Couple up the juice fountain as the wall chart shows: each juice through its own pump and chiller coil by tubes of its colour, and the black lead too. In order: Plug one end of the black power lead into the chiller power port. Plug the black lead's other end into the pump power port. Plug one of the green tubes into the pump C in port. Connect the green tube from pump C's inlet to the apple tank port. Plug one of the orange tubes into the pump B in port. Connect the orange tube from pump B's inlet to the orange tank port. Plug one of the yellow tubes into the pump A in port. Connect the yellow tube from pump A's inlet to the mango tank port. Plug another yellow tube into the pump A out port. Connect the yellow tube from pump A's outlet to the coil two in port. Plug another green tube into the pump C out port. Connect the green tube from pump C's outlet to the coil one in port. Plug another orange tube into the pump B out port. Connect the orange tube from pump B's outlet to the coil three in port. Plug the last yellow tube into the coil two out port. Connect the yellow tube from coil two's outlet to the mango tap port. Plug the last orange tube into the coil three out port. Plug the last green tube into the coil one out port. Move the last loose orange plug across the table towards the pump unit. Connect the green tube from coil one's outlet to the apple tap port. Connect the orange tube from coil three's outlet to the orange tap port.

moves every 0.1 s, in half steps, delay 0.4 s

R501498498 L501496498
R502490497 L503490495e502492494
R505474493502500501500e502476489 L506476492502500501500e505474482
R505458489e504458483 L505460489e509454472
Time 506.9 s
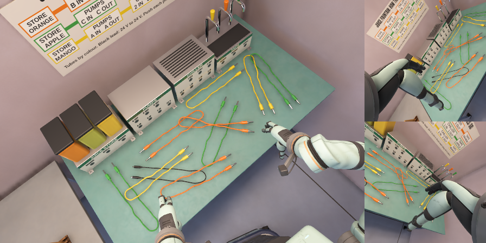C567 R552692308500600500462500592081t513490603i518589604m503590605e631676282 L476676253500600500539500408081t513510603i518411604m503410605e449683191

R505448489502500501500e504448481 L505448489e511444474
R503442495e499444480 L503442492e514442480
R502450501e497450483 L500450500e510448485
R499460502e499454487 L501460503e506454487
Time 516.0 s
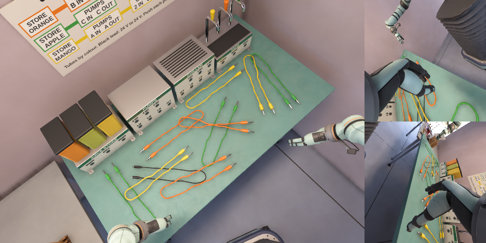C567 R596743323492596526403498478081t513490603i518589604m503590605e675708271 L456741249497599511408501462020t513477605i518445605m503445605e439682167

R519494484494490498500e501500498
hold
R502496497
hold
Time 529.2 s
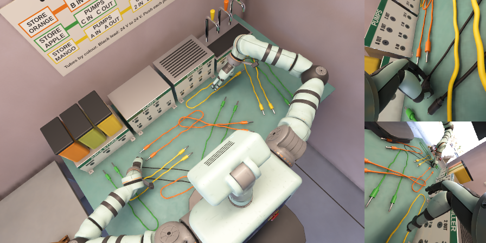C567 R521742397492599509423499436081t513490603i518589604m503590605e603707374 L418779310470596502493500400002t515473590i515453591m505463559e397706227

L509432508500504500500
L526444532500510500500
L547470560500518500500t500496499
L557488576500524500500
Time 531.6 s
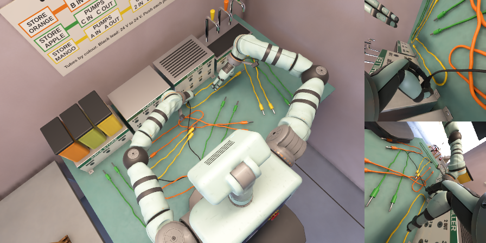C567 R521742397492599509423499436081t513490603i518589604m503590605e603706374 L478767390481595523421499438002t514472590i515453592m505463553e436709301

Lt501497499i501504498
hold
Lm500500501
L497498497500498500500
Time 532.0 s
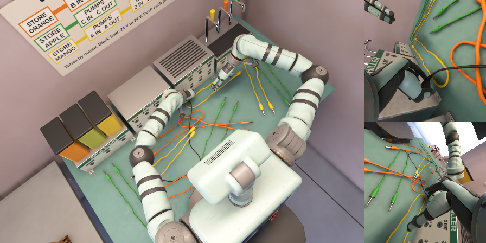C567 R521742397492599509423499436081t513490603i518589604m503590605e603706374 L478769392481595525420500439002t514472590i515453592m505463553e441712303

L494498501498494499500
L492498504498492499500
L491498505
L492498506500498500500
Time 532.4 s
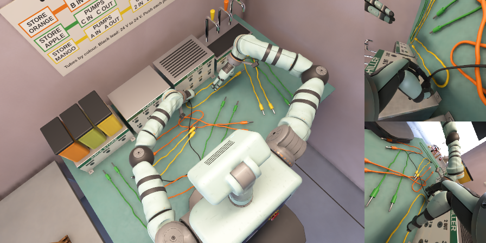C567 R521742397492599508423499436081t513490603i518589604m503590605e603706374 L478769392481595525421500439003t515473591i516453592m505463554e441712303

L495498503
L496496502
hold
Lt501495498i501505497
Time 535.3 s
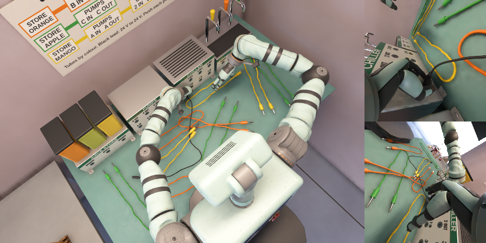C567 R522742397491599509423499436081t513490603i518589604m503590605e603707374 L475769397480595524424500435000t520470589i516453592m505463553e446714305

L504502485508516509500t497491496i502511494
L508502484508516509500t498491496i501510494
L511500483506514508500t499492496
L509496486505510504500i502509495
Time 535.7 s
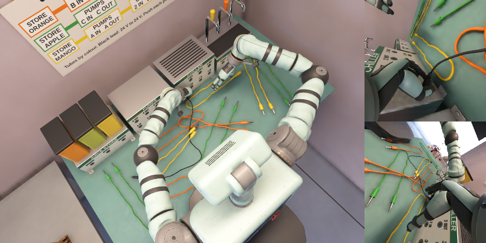C567 R521742397491599508423499436081t513490603i518589604m503590605e603707374 L475769397478594527421499439000t519470590i516453592m505463553e444714304

L504496493t499495497i501507496
Lt499497499i501505498e502494501
hold
Lm500500501
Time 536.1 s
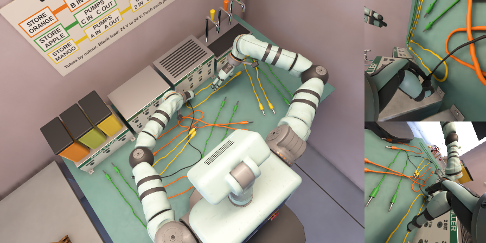C567 R521742397492599508423499436081t513490603i518589604m503590605e603707374 L476770394475590535414497448001t517471590i515453592m505463553e440714302

Lt500496498
hold
hold
hold
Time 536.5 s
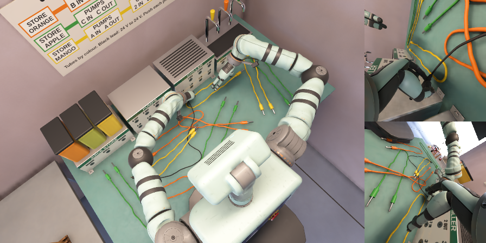C567 R521742397492599508423499436081t513490603i518589604m503590605e603706374 L477770394475590537413497450002t517472591i516452593m505463553e440713302

L501494496
hold
hold
hold
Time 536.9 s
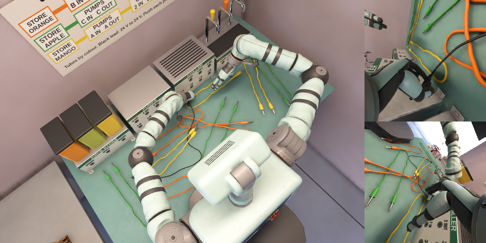C567 R521742397492599508423499436081t513490603i518589604m503590605e603706374 L477770394475590537413497450002t517472590i516452593m505463554e440713302

L498496499497494497500
L497496500494488492500
L496496502492486491500
L495496503492486491500
L493494505
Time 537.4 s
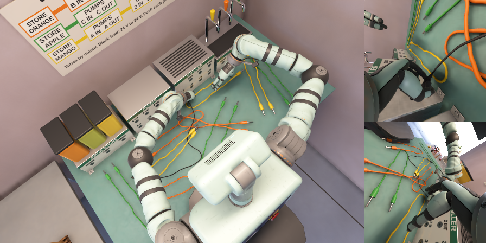C567 R521742397492599508423499436081t513490603i518589604m503590605e603706374 L477770393475590537413497450002t517472590i516452593m505463554e439713302

L493496505498498499500
L495494503
L496490502
hold
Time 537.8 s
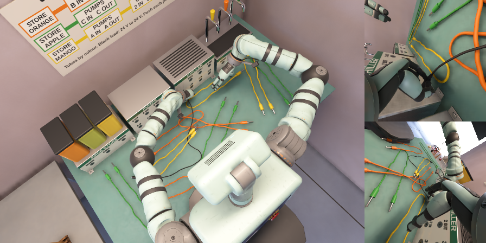C567 R521742397492599508423499436081t513490603i518589604m503590605e603706374 L476770394478593529419499442002t517472590i516452593m505463554e441713303

Lt500494498i501505497
Li501506496m500500499
Lt500493497i501507496
Lt500490496i501509495
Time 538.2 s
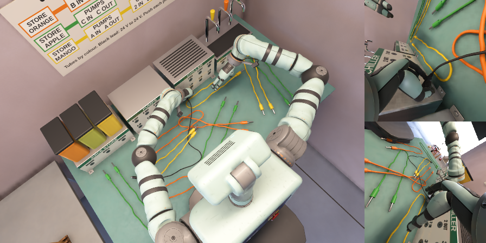C567 R521742397492599509423499436081t513490603i518589604m503590605e603706374 L476769395479594528419499441002t517472590i516453593m505463554e443713304

L496496499502500501500t501484492i503514491m500500501
L496496499503500503500t502480488i504518487
L496496499504498501500m500499500
L496496499504498501500i505519486m500500499
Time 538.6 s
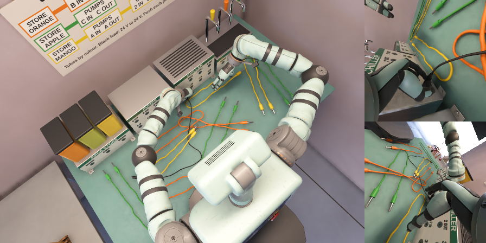C567 R521742397492599508423499436081t513490603i518589604m503590605e603707374 L476769396478594528419499441002t518472590i516453592m505463553e443713304

L494496498503500503500m500500499
L494496498503500503500
L494496501
L490496502
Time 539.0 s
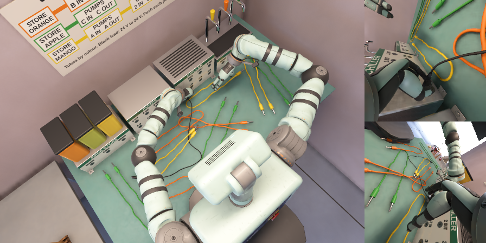C567 R521742397491599508423499436081t513490603i518589604m503590605e603707374 L476769396478593529419499441001t519471590i515453592m505462554e442713303

L489496504
L488496505
L484496507
L482496509
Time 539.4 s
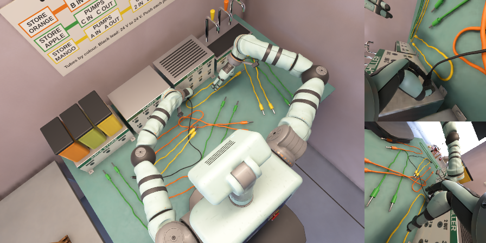C567 R521742397491599508423499436081t513490603i518589604m503590605e603706374 L476769396476592531419499441000t520470590i515453592m505462553e442713303

L481496507
L481496507t495483489
hold
hold
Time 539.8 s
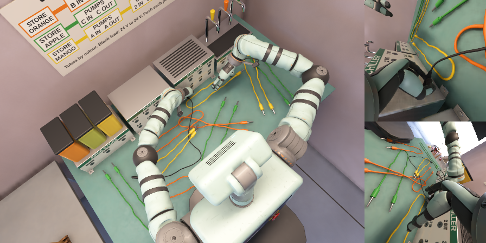C567 R522742397491599509423499436081t513490603i518589604m503590605e603707374 L475769397477592531419499441000t522469590i515453592m505462553e444713304

L485498503502502504500
L487498500505506507500t493487492i504517489
L491498492509512510500t492489494i503515491
L497500487513518513500t492491495i503513492
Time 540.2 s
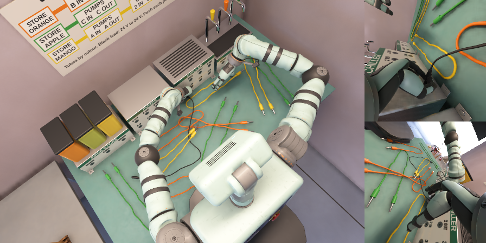C567 R522742397491599509423499436081t513490603i518589604m503590605e603707374 L475769398477592531419499441000t525468589i515453592m505462553e445714304

L500500484513520513500t493492495i503512493
L506500484513520513500
L507498485509516511500t496491495i503511494
L507496488506512508500t496493496i502509495
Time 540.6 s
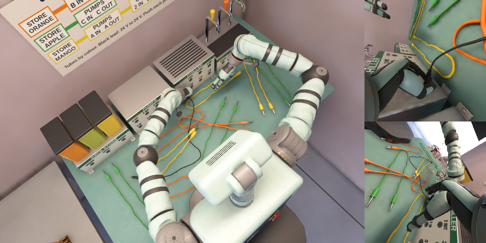C567 R521742397491599508423499436081t513490603i518589604m503590605e603707374 L475769398474590536416497446000t524468590i515452592m505462553e443713303

Lt497496498i501506497
Li501505497
hold
Lt499496498m500500501
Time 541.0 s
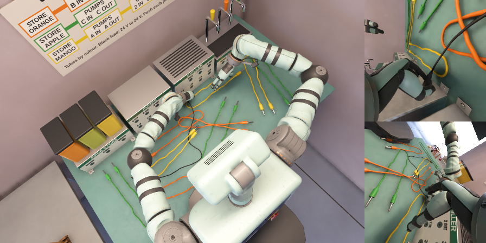C567 R521742397492599508423499436081t513490603i518589604m503590605e603707374 L476769395472583547410493458000t520471590i515453593m505462553e438714301

hold
L501496496498496496500
L500496497495490493500
L500496497491484490500
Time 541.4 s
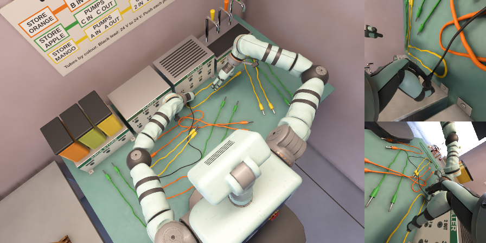C567 R521742397492599508423499436081t513490603i518589604m503590605e603706374 L476769395471582549409492460002t518471590i515452593m505462553e438714301

L500496497486478486500e511488509
L500494497487476484500
L498494499488476483500
L497496500490482487500
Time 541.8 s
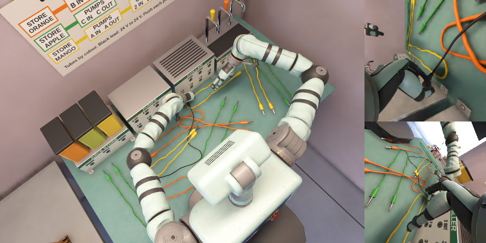C567 R521742397492599508423499436081t513490603i518589604m503590605e603706374 L476769395472584547410494457002t518471590i515452593m505462554e438714301

L496496502495490493500
L495496503
L495496503500498500500
L496496502
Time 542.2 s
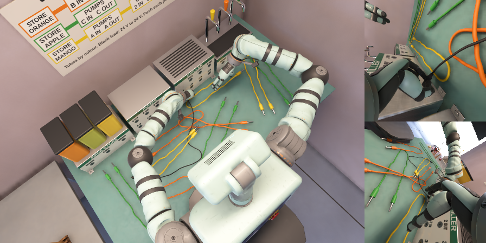C567 R521742397492599508423499436081t513490603i518589604m503590605e603707374 L476769394476591533419499442002t518471590i515452593m505462554e440712302

hold
Lm500500501
Lt500495498i501506497
Lt500493497i501507496m500500499
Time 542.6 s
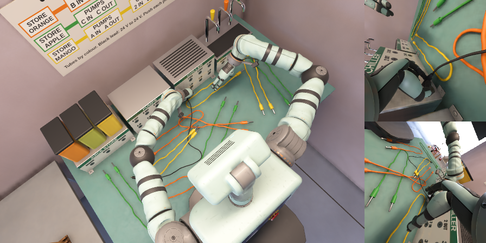C567 R521742397492599508423499436081t513490603i518589604m503590605e603707374 L475769395477593529421500438002t518471590i515452593m505462554e441712303

Lt502488494i503512493m500501500
L498494499t502482490i504517488
L498494499502502501500t503481489i505518487m500500499
hold
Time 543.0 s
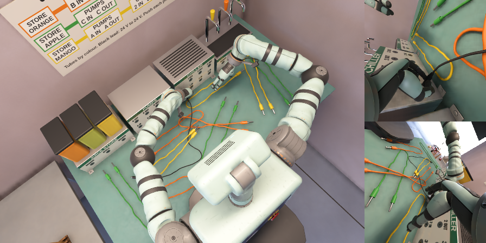C567 R521742397492599508423499436081t513490603i518589604m503590605e603707374 L475769396477593529422500438002t518471590i515452593m505462554e441712303

L497494497502500501500t502481488i505519486m500499499
L495494496502500501500
L494494498
L492496501
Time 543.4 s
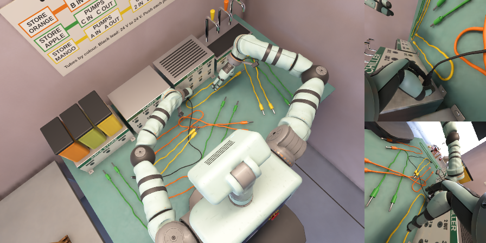C567 R521742397491599508423499436081t513490603i518589604m503590605e603707374 L475769396476593530421500438000t519470590i515452593m505463554e442712303

L490496502
L489496504
L485496506
L482498506
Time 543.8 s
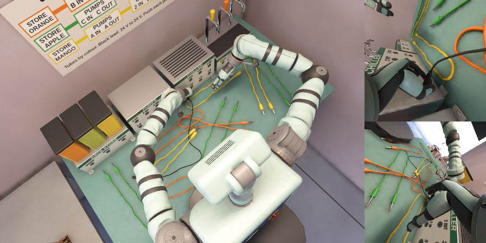C567 R521742397491599508423499436081t513490603i518589604m503590605e603707374 L475769396476592530421500439000t522469590i515452593m505462553e442712303

L482498506t497484490i505519487
L481498505
L481498505
Lt492486490i505520486
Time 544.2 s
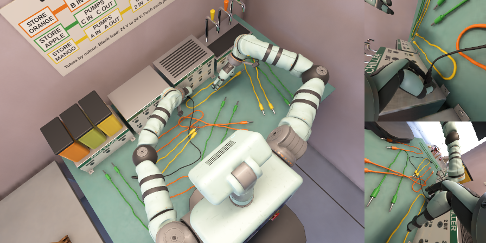C567 R522742397491599509423499436081t513490603i518589604m503590605e603707374 L475769397476592530421500439000t524468589i515452592m505462553e443713304

hold
hold
L483498496505498504500t491488492i504519488
L485498493511498506500t491491494i504517490
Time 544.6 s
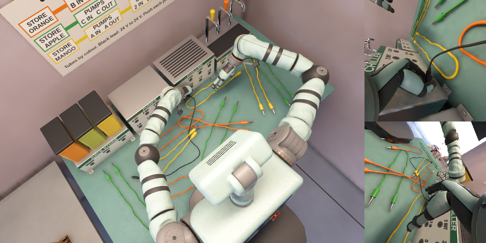C567 R522742397491599509423499436081t513490603i518589604m503590605e603707374 L475768399476592531421500439000t527465589i515452592m505462553e445713304

L491498490515498510500t490493494i503515491
L494498485518498513500t491494495i503514492
L500498482520498514500t492494496i503513493
L504498483520500514500i503512493
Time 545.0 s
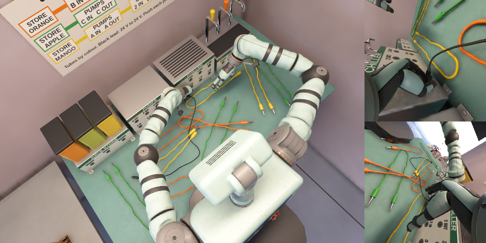C567 R522742397491599508423499436081t513490603i518589604m503590605e603707374 L475768399474591533421500439000t526465589i515452592m505462553e444713304

L504496485515500510500t496492495e486504491
L505496488510500506500t498492495i502511493e492504494
L504496493t499494497i502508496
L504496495502500501500t498497498i501506497
